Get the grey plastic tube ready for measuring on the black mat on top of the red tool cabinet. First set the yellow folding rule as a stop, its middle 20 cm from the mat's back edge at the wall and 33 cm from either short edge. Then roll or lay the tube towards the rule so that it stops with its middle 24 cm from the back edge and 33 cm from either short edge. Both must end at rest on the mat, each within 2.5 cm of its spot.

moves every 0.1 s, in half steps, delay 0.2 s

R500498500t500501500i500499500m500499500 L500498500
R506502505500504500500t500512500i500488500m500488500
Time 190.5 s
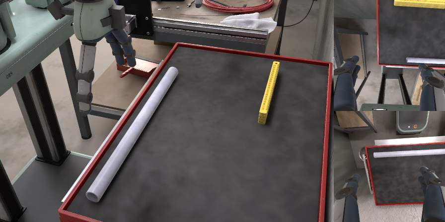C539 R472590382500600500534500594126t500425646i512574647m488574647e455539398 L523595492500600500466500406126t500575645i512426647m488426647e502544502

R516506513500510497500
R533512526502518496500t500511499i500489499m500489499
R550518536502526496500t500507499i500490499m500490499
R566524549504534495500t500506500i500489500m500489500
R578530555503540493500t500506500i500488500m500488500
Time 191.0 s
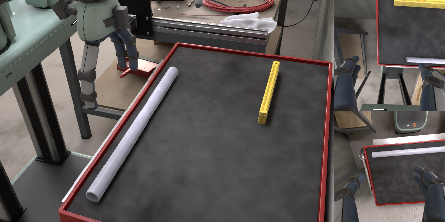C539 R476592385502600501542499591103t500439645i512559647m488559647e458541400 L523595491500600500466500406126t500575645i512426647m488426647e502543502

R587534564503544490500t500506500i500488500m500488500
R591536566503546490500t500507500i500488500m500488500
R592536567505548489500t500508500i500488500m500488500
R591534566505550489500t500509500i500488500m500488500
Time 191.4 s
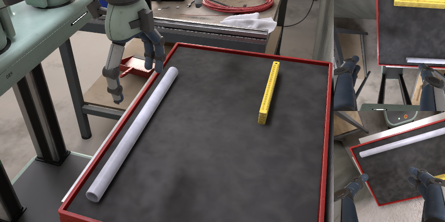C539 R488597393505600501559496581084t500445646i512546647m488546647e467545407 L523595491500600500466500406126t500575645i512426647m488426647e502543502

R591536566505550489500t500509500i500488500m500488500
R592536567505548489500t500509500i500488500m500488500
R592538567503548490500t500509500i500495500m500495500
R592538567504548492500t500511500i500495500m500495500
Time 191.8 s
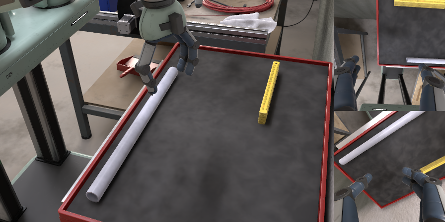C539 R502603403510599501578491562060t500455646i512533647m488533647e477550415 L523595491500600500466500406126t500575645i512426647m488426647e502543502

R591538566503548490500t500512500i500497500m500497500
R591538566505548489500t500505500i500499500m500499500
R589540567505548489500t500508498i500491498m500491498
R589540567505548489500t500505500i500499500m500499500
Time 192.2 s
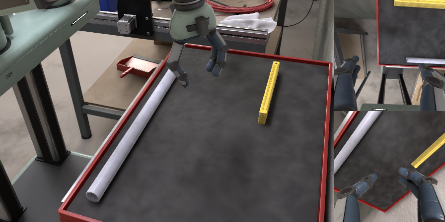C539 R519610415516599500592485536041t500469646i512527647m488527647e487556425 L523595492500600500466500406126t500575645i512426647m488426647e502543502

R589542567505550489500t500510498i500493499m500493499
R591542566505550489500t500502501i500503501m500503501
R588544565505550489500
R588546565505548489500t500497501
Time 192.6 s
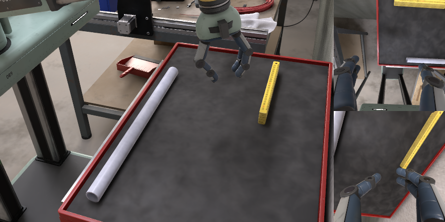C539 R532616424520598498597481513030t500475645i512522646m488522646e498562435 L523595492500600500466500406126t500575645i512426647m488426647e502543502

R587548564503548490500
R586548562503546490500
R576546556504542492500
R566540549504536492500
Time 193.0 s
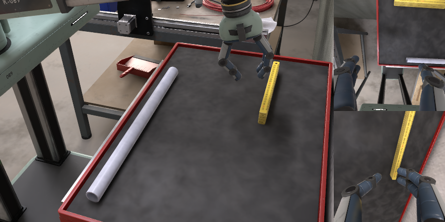C539 R546623434524597494596476486035t500473646i512525647m488525647e509569445 L523595492500600500466500406126t500575645i512426647m488426647e502543502

R553534541503526493500
R540526528
R527516520
R514508510500502500500
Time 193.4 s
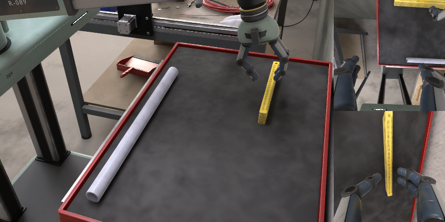C539 R557630442526596491591473468035t500473646i512525647m488525647e517574452 L523595492500600500466500406126t500575645i512426647m488426647e502543502

R506502505
hold
hold
hold
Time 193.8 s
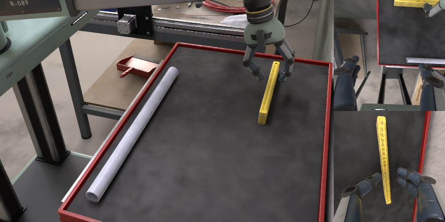C539 R559632444526596490590473466035t500473646i512525647m488525647e519575453 L523595492500600500466500406126t500575645i512426647m488426647e502543502

hold
hold
hold
R498496501
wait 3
R499500498
R499510498
R497524500
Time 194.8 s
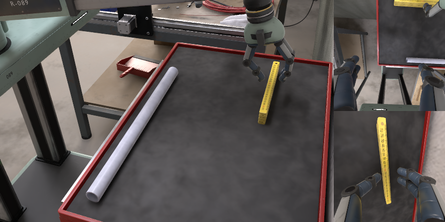C539 R559632444526596490590473466035t500473646i512525647m488525647e519575453 L523595492500600500466500406126t500575645i512426647m488426647e502543502

R497536500
R498540501
R498536501
R498530501t500505500i500495500m500495500
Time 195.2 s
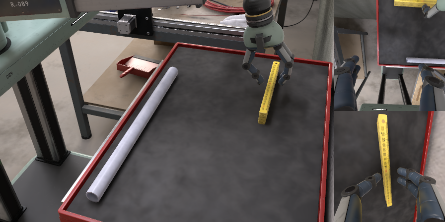C539 R559636444526596490590473466035t500473646i512525647m488525647e518579453 L523595492500600500466500406126t500575645i512426647m488426647e502543502

R496520501
Rt500505500i500495500m500495500
R496502501t500505500i500495500m500495500
Rt500505500i500495500m500495500
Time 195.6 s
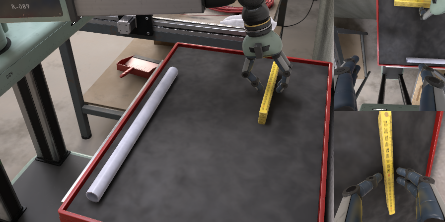C539 R559640444526596490590473466027t500477646i512522647m488522647e518583454 L523595492500600500466500406126t500575645i512426647m488426647e502543502

Rt500505500i500495500m500495500
Rt500505500i500495500m500495500
Rt500505500i500495500m500495500
Rt500501499i500499499m500499499
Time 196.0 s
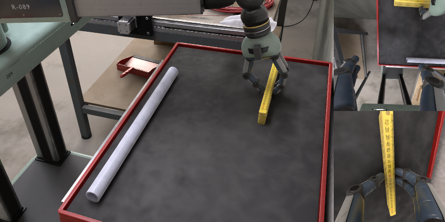C539 R558641444526596490590473466017t500483646i512517647m488517647e518583454 L523595492500600500466500406126t500575645i512426647m488426647e502543502

Rt500505498i500496498m500496498
Rt500509496i500493497m500493497
Rt500511495i500492497m500492497
hold
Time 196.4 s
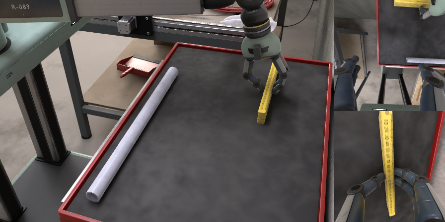C539 R558641444526596490590473466014t500484645i512515646m488515646e518583454 L523596492500600500466500406126t500575645i512426647m488426647e502543502

Rm500492497
Rt500510496
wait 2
R495486496
R490474490
R479464478
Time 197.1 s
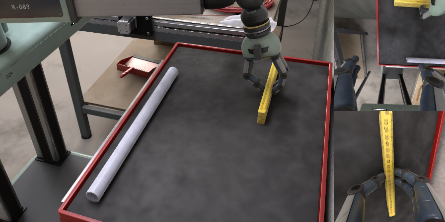C539 R558641444526596490590473466013t500485645i512515646m488515646e518583453 L523595492500600500466500406126t500575645i512426647m488426647e502543502

R467462464 L498498501
R451468444501498502500
R438478429502498503500
R431488419502498506500
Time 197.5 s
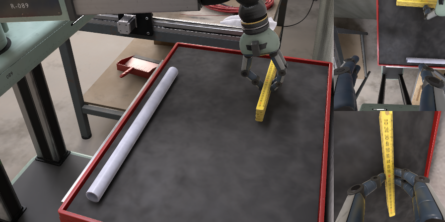C539 R554635439526596491590473467013t500485645i512515646m488515646e514578449 L523596492500600500466500406126t500575645i512426647m488426647e502544502

R428494416502500506500
R432498421
R438500429501500504500
R444508439501500504500
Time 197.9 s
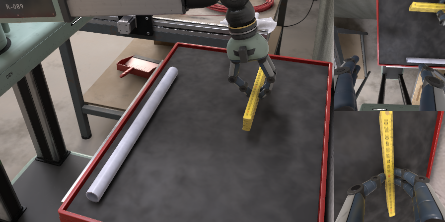C539 R545634428523597492591475467013t500485645i512515646m488515646e505577438 L523595492500600500466500406126t500575645i512426647m488426647e502543502

R453514447
R464522459
R474526470
R485524482
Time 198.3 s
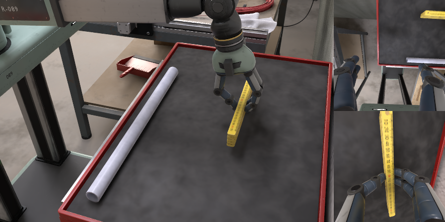C539 R536636418521597492592477467013t500485645i512515646m488515646e498579430 L523595492500600500466500406126t500575645i512426647m488426647e502543502

R489522488
hold
hold
hold
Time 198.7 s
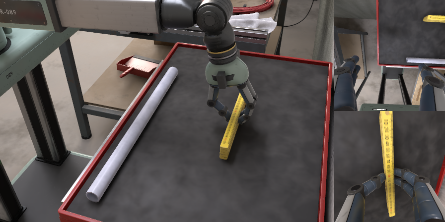C539 R533640415521597492592477467013t500485645i512515646m488515646e497582428 L523595492500600500466500406126t500575645i512426647m488426647e502543502

hold
Rt500508497i500494498m500494498
Rt500503499i500498499m500498499
Rt500499500i500501500m500501500
Rt500497500i500503500m500503500
